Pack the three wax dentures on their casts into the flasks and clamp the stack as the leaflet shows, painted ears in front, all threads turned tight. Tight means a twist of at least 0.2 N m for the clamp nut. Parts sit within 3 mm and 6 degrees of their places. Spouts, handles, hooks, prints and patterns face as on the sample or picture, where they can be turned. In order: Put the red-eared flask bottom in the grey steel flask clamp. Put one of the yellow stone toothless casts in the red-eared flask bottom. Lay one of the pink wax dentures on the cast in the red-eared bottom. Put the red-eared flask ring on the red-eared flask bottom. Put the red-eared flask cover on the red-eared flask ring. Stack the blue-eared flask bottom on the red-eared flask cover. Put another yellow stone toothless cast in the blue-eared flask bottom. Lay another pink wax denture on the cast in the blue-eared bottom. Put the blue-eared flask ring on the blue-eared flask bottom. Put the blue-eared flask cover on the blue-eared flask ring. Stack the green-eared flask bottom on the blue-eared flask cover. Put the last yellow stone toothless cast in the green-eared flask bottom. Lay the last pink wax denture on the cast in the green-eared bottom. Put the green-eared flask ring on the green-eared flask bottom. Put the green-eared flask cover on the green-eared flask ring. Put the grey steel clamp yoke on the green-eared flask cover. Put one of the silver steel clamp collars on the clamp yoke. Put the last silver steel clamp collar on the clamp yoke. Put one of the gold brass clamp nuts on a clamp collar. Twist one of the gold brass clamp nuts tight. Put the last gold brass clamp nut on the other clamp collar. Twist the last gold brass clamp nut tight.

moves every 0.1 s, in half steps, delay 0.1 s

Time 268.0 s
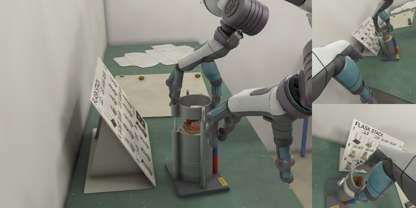C521 R523598506499600499408500539085t521509653i529617657m505611654e543511606 L541590420497597523568519429119t522514652i530370654m506370654e669547378

R502516500494500505500
R500518500496500502500
R500524500i499488502m502487499
R500526500
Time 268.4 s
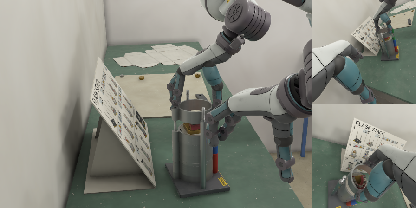C521 R523602507497600496408499539085t521508653i529617657m505611654e542513608 L542590420497597522568519429119t522514652i530370654m506370654e669547378

R500524500
R500524500e497506494
R500522500
R500518500
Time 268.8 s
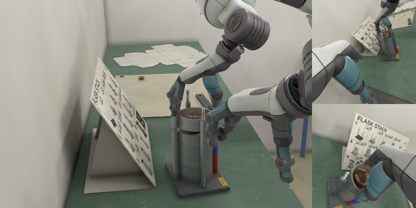C521 R523607507497600496408499539085t521509653i529617657m506612655e541516607 L541590420497597522568519429119t522514652i530370654m506370654e669547378

R500512500
hold
hold
hold
Rt501518499i499494501m501493499
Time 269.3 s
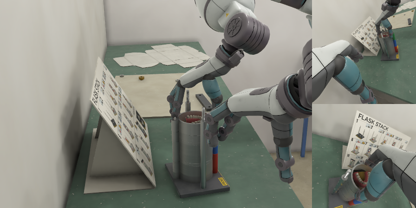C521 R523609507497600496408499539085t521509653i529617657m506612655e541517606 L541590420497597522568519429119t522514652i530370654m506370654e669547378

Rt500499500i500501500m500499500
Rm500501500
Ri500501500
Rt500501500i500501500m500501500
Rt500501500m500501500
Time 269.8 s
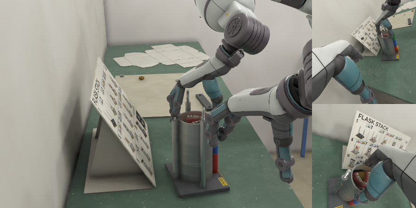C521 R523609507497600496408499539089t521507653i529618657m505613655e541517606 L541590420497597522568519429119t522514652i530370654m506370654e669547378

Rt500496500i500501500m500505500
Rt500493500i500507498m500506500
Rt500491500i500510497m500503500
hold
Rt500497500
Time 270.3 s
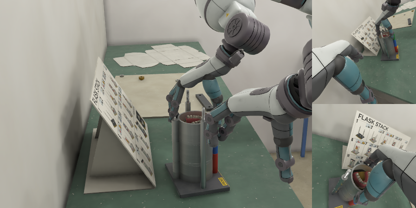C521 R523609507497600496408499539102t521500653i529625655m505619655e541517606 L541590420497597522568519429119t522514652i530370654m506370654e669547378

Ri501502500
Rt500501500
hold
Ri500501500
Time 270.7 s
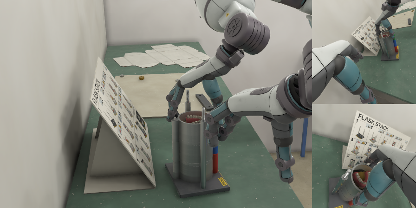C521 R523609507497600496408499539105t521498653i530628654m505619655e541517606 L541590420497597522568519429119t522514652i530370654m506370654e669547378

Ri500501500
R500494500
R500486500i500498501
R500466500
R500444500i500498500
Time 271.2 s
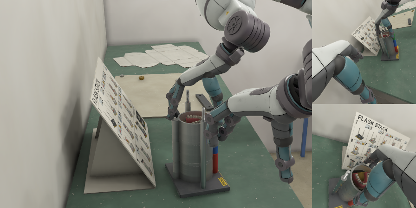C521 R523607507497600496408499538105t521498653i530627654m505618655e541517606 L541590420497597523568519429119t522514652i530370654m506370654e669547378

R500428500i500498500e515462513
R500424500i500498500e519456510
R500434500i500498500e517462510
R500454500i500498500e511476509
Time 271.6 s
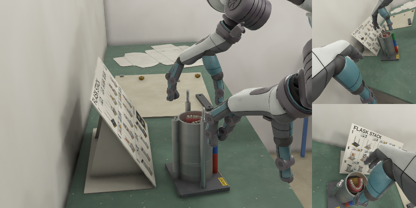C521 R523592507497600495408499539103t521498653i530624655m505618655e544510609 L541590420497597523568519429119t522514652i530370654m506370654e669547378

R500474500i500498500
Ri500498500
Ri500497500
Ri500497500
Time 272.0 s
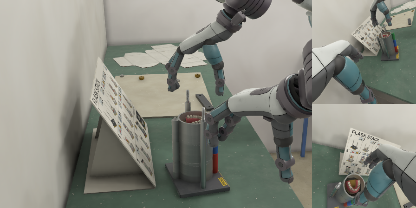C521 R523587507497600495408499539101t521498653i530621655m505618655e546506610 L541590420497597523568519429119t522514652i530370654m506370654e669547378

hold
Rt500499500m500499500
Rt500497500i497503500m500483497
Rt501493500i495507499m501452478
Rt500491499i493509498m502444455
Rt500492499i494507499m503463449
